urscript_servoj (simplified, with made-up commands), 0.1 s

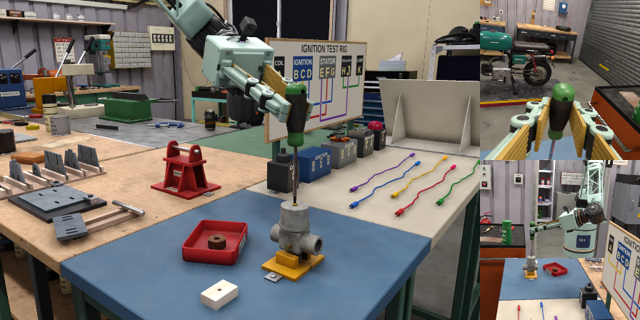R joints 11 54 79 -68 83 -48, 820 -474 280, -35 -87 -35, -93 36 3, 32. Torso joints 163. Camera 273 -836 359, 73 63 -25, 65 -76 -1
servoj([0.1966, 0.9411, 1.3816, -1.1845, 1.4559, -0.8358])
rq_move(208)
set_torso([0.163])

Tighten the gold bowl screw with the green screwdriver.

servoj([0.2082, 1.0194, 1.2175, -1.1135, 1.6026, -0.8421])
rq_move(255)
